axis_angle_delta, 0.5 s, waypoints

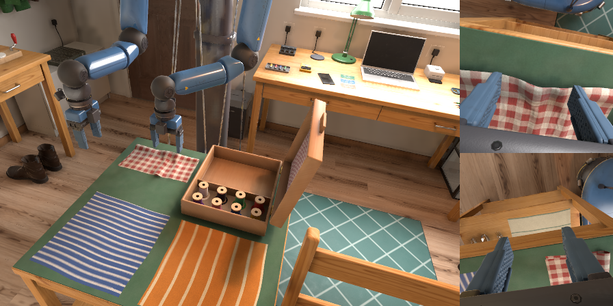R 481 -232 872, 0 0 -100, -100 0 0, 60. L 357 -22 817, 0 0 -100, 0 100 0, 80. Base. Camera 1122 377 1465, -77 -17 -62, -28 96 8

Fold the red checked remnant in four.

right position: 0.0 0.0 0.0
left position: 0.0 0.0 -2.3; rotation: -0.51 -0.49 0.70 0.8
base: 0.0 0.0 0.0
